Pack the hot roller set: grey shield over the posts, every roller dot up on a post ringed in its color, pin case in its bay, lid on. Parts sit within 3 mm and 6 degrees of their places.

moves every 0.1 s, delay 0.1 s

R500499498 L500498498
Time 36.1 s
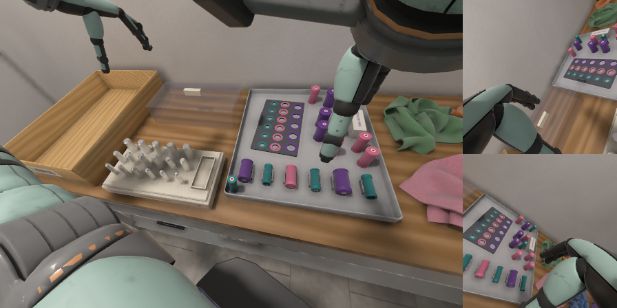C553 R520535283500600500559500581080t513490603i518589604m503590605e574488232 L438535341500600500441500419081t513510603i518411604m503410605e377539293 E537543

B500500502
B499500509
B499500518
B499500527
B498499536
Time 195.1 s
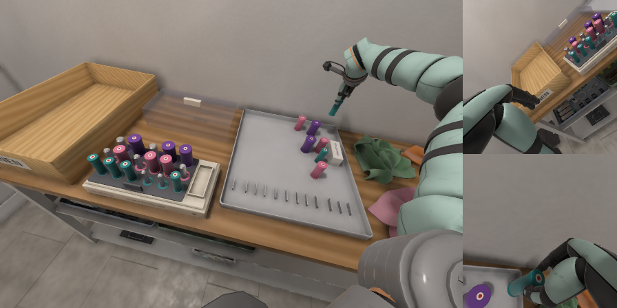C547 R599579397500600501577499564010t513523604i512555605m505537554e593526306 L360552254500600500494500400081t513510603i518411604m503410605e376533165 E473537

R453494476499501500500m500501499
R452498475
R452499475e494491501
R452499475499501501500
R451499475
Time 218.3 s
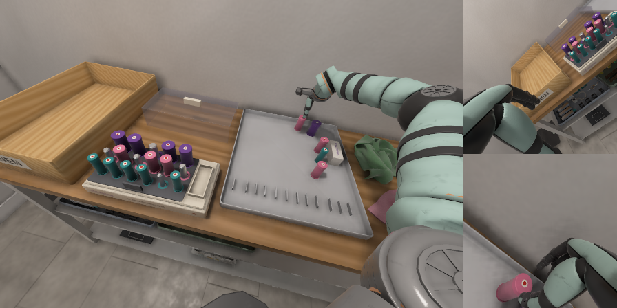C547 R581602407500600500534500594026t513513604i512566605m505536562e587538314 L360552254500600500494500400081t513510603i518411604m503410605e376533165 E473537

R500506499
R499514498
R499515498500501500500
R500512499
R501506499
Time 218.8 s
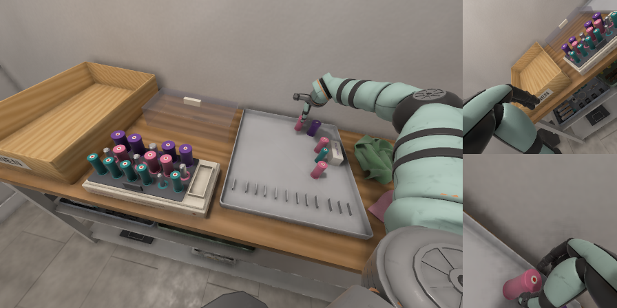C547 R581609407500600500535500594026t513513604i512566605m505536562e586541315 L360552254500600500494500400081t513510603i518411604m503410605e376533165 E473537

R500501499
hold
hold
Rt499503500i500497500
Rt499505500i500495500
Ri501495500
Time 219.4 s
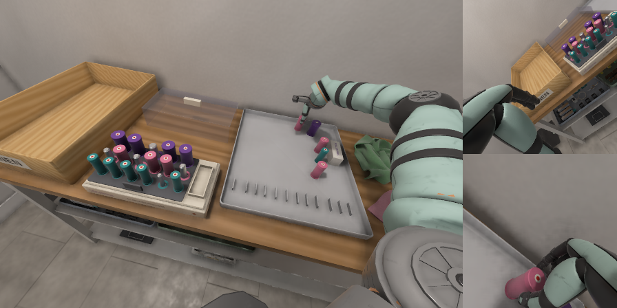C547 R581610407500600500535500594022t513515604i512564605m505536562e586542315 L360552254500600500494500400081t513510603i518411604m503410605e376533165 E473537

Rt500504500i500495500
Rt500504500i500495500
Rt500504500i500495500
Rt500501500i500499500
Rt501503499i501496499
Rt501507498i501491498m500500498
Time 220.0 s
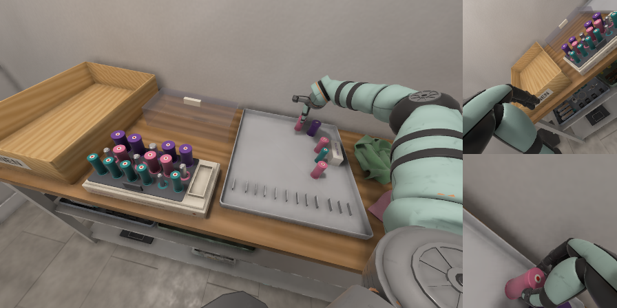C547 R581609407500600500535500594016t512519605i513559606m505536562e586542315 L360552254500600500494500400081t513510603i518411604m503410605e376533165 E473537

Rt501510498i501488497m500500497
R500496498
R500487498t500511498m500500497
R500475499
R500461499m500500497
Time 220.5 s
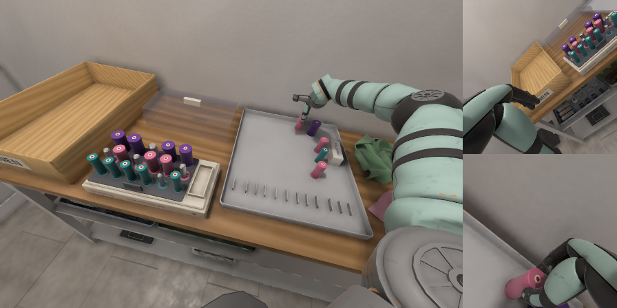C547 R581606407500600500535500594015t513520604i512557605m506537558e587539314 L360552254500600500494500400081t513510603i518411604m503410605e376533165 E473537

R499451497
R492449492
R484452487m500500498
R473462480499502500500
R464474473499503500500
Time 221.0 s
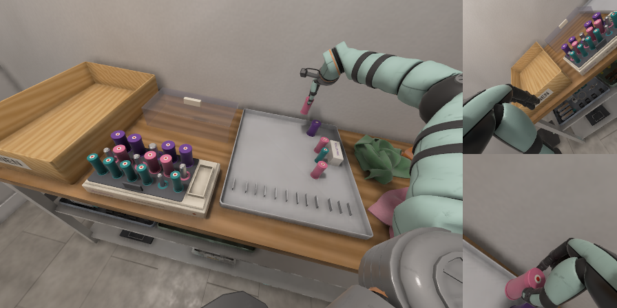C547 R576582403500600501535499594014t512520604i512557605m506537555e591528309 L360552254500600500494500400081t513510603i518411604m503410605e376533165 E473537

R459486470500504500500m500501498
R457494468500504500500
R456498467499504500500
R456499467499505501500e490491504
R456499467499505501500
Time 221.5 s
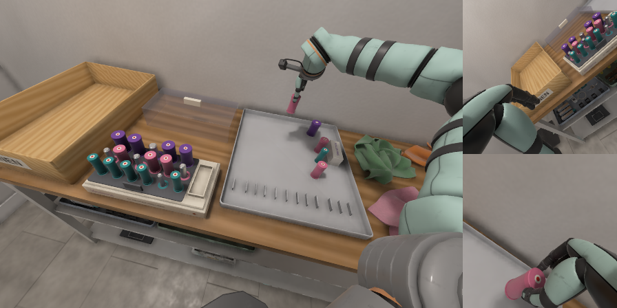C547 R553577386500600501542499591015t512520604i512557605m506538553e591523307 L360552254500600500494500400081t513510603i518411604m503410605e376533165 E473537

R456499467499504500500
R456499468499504500500
R456499468499504500500
R456500467499504500500
R456499467499504500500
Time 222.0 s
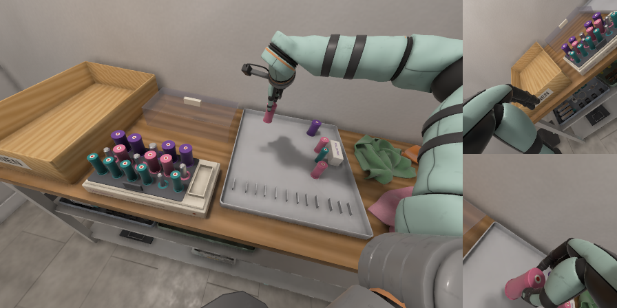C547 R529576369500600501550499587015t512520604i512557605m506538553e580519312 L360552254500600500494500400081t513510603i518411604m503410605e376533165 E473537

R456499467499504500500
R456499467499504501500
R457499468499504501500
R458499468500504500500
R458499468500504500500
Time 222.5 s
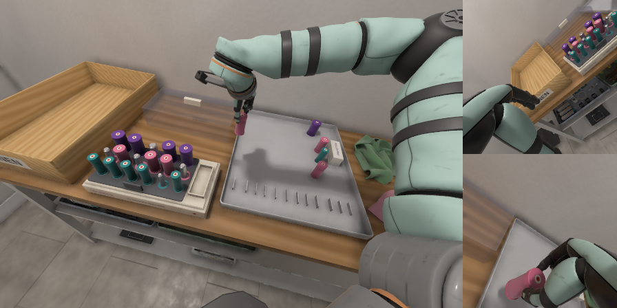C547 R504576351500600500556500583015t512520604i512557605m506538553e560515318 L360552254500600500494500400081t513510603i518411604m503410605e376533165 E473537

R458499468499505500500
R458499468499504500500
R458498468500504501500
R460498469500504501500
R463500472500503501500
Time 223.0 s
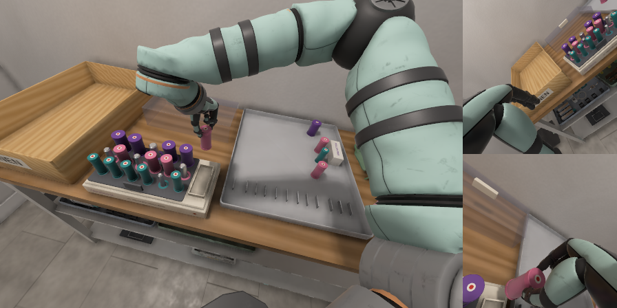C547 R480576334500600500563499577015t512520604i512557605m506538553e535513317 L360552254500600500494500400081t513510603i518411604m503410605e376533165 E473537

R474504480500502501500
R487506489
R496504496
R500501499
hold
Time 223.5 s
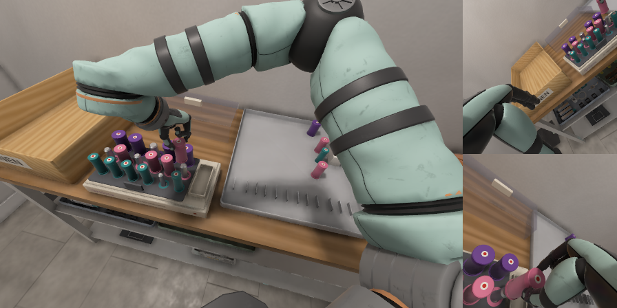C547 R470579326500600500565500576015t512520604i512557605m506538553e526515316 L360552254500600500494500400081t513510603i518411604m503410605e376533165 E473537

hold
hold
hold
R503499500
hold
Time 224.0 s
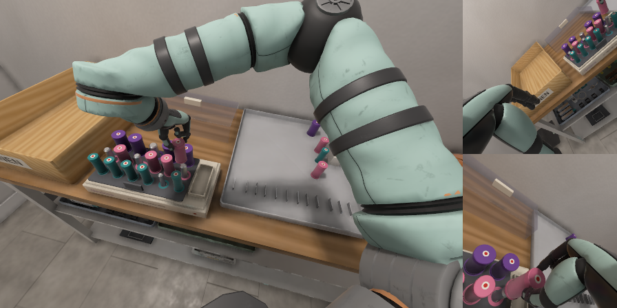C547 R470579326500600500565500576015t512520604i512557605m506538553e526515316 L360552254500600500494500400081t513510603i518411604m503410605e376533165 E473537

R503498500
hold
hold
R501499500500501500500
R501503500
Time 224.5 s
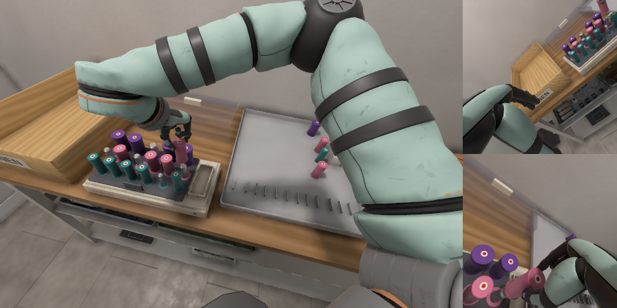C547 R470579327500600500566500575015t512520604i512557605m506538553e526515316 L360552254500600500494500400081t513510603i518411604m503410605e376533165 E473537

R501509499
R502512499
R502512500
R501512500
R501511499
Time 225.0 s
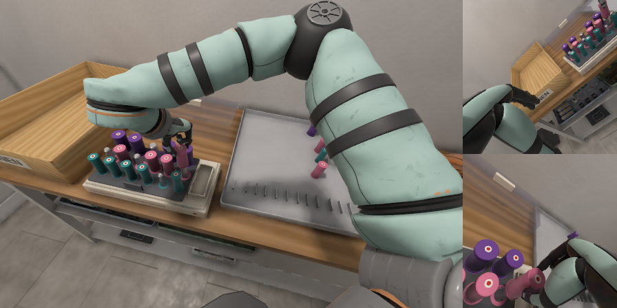C547 R470586327500600500566500575015t512520604i512557605m506538553e525519317 L360552254500600500494500400081t513510603i518411604m503410605e376533165 E473537

R501514499
R502519499
R502519500
R501516500
R501510499
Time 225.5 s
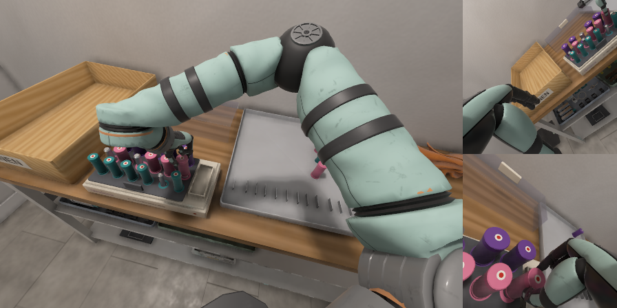C547 R470596327500600500566500575015t512520604i512557605m506538553e523525319 L360552254500600500494500400081t513510603i518411604m503410605e376533165 E473537

R502504499e499508502
hold
hold
hold
Rt500506499i501495499
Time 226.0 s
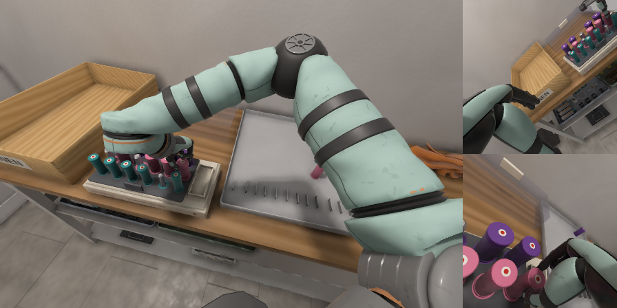C547 R470598327500600500566500575015t512520604i512557605m506538553e523527320 L360552254500600500494500400081t513510603i518411604m503410605e376533165 E473537

R501499500t499500500i500499500
Rt500499500i500501500
R501496499t500498500i500501500
R501489499t500498500i500502500
R502482500t500497500i500503500
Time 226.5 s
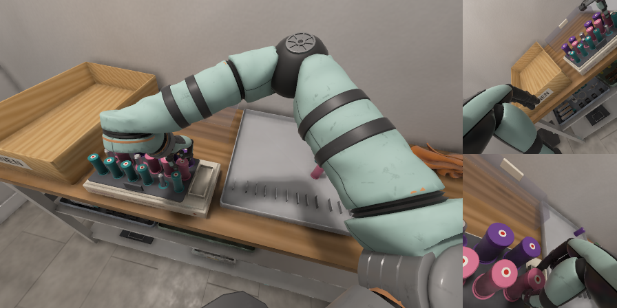C547 R470596327500600500566500575019t512517604i512560605m506538553e523526319 L360552254500600500494500400081t513510603i518411604m503410605e376533165 E473537

R507477502t500496500i500505500m500499504
R513476506t501498500m500499506
R526483515500499500500t501499500m500499506
R539492523m500500505
R546497526500499500500m500500504e544501507
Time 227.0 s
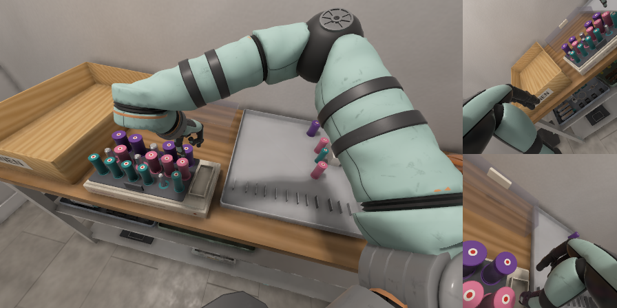C547 R481587333500600500565500576023t513514604i512564605m506536560e536519320 L360552254500600500494500400081t513510603i518411604m503410605e377533165 E473537

R547498526
R547499526500499499500
R546499526500499499500
R545499525
R546499525500499500500
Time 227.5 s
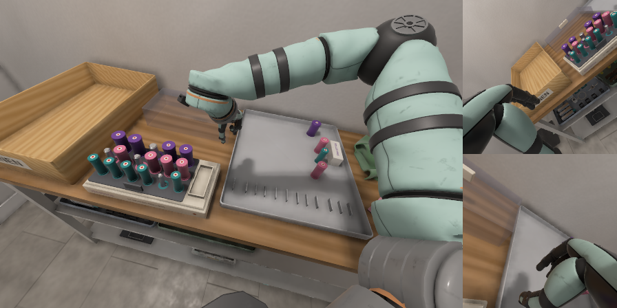C547 R506587348500600500564500577023t513514604i512565605m506536562e561519320 L360552254500600500494500400081t513510603i518411604m503410605e376533165 E473537

R546498526
R546499526
R546499526500499499500
R547499526
R546498526501499500500
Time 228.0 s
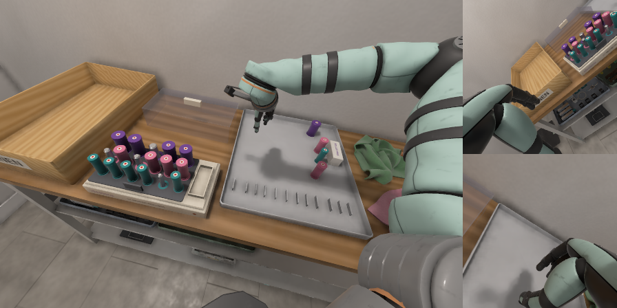C547 R531587363500600499562501578023t513514604i512565605m506536562e581522313 L360552254500600500494500400081t513510603i518411604m503410605e376533165 E473537

R546498526
R546499526501499500500
R545499526
R545499525500499500500
R545498526
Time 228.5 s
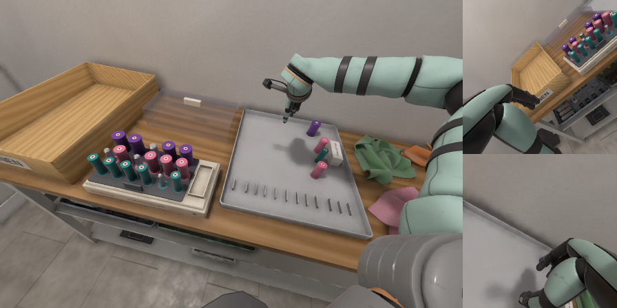C547 R556587378500600499560501580023t513514604i512565605m506536562e593525306 L360552254500600500494500400081t513510603i518411604m503410605e376533165 E473537

R545498526501499499500
R545499525
R545499526501499500500
R545499526
R541505524501499500500
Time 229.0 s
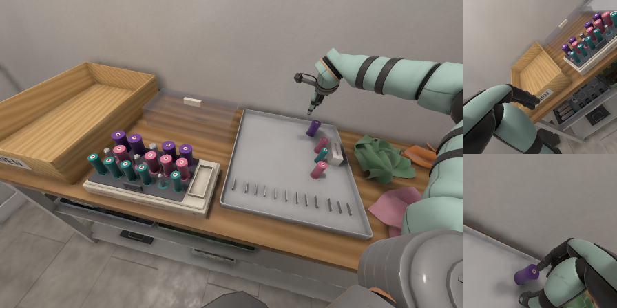C547 R581587392500600499559501581023t513514604i512565605m506536562e596528305 L360552254500600500494500400081t513510603i518411604m503410605e376533165 E473537

R536513521
R527523515
R516530510
R507527505
R501519501
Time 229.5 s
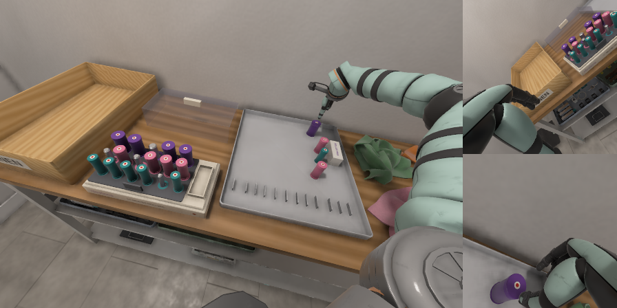C547 R595600400500600499559501581023t513514604i512565605m506536562e592535310 L360552254500600500494500400081t513510603i518411604m503410605e376533165 E473537

R499509499
hold
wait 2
R500499499
hold
R499499498
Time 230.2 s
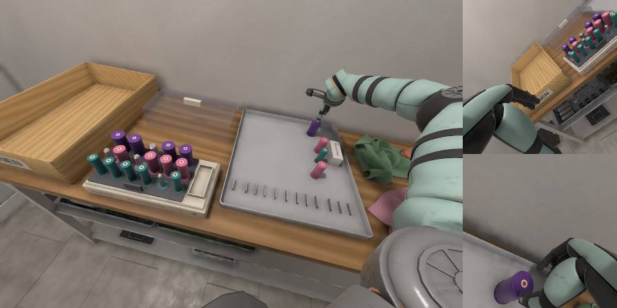C547 R595602400500600500559500581023t513514604i512565605m506536562e592537310 L360552254500600500494500400081t513510603i518411604m503410605e376533165 E473537

hold
hold
R500498499
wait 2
R500501499500499500500t500495500i501505500
R500504499
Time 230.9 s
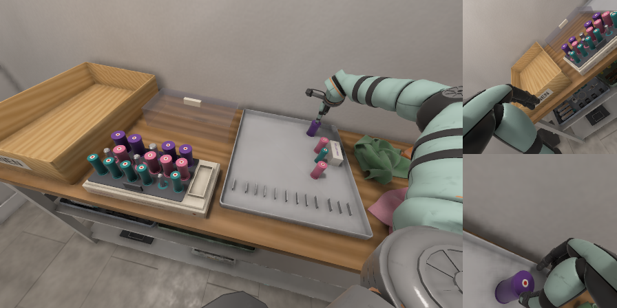C547 R594603400500600500558500581025t513513604i512566605m506536562e592537310 L360552254500600500494500400081t513510603i518411604m503410605e376533165 E473537

R500508499501499500500
R500510499
R500511499
R500511499
R500506499
